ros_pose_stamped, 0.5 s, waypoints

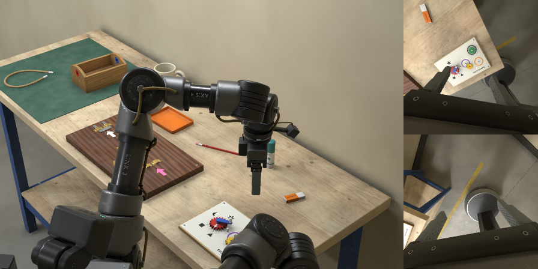R 450 83 1034, 0 0 -100, 0 -100 0, 110. L 374 535 1074, 0 0 -100, 0 -100 0, 83. Camera 379 -761 2054, -9 83 -55, 100 9 -2
right_pose: {position: {x: 0.4498, y: 0.0827, z: 1.0341}, orientation: {x: -1.000, y: 0.000, z: 0.001, w: 0.000}}
right_gripper: {position: 0.1100}
left_pose: {position: {x: 0.3739, y: 0.5353, z: 1.0739}, orientation: {x: -1.000, y: 0.000, z: 0.000, w: 0.000}}
left_gripper: {position: 0.0830}

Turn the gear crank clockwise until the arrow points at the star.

right_pose: {position: {x: 0.4492, y: 0.0839, z: 1.0343}, orientation: {x: -1.000, y: 0.000, z: 0.000, w: 0.000}}
left_pose: {position: {x: 0.3110, y: 0.5829, z: 0.9471}, orientation: {x: -1.000, y: 0.000, z: 0.000, w: 0.000}}
left_gripper: {position: 0.0477}
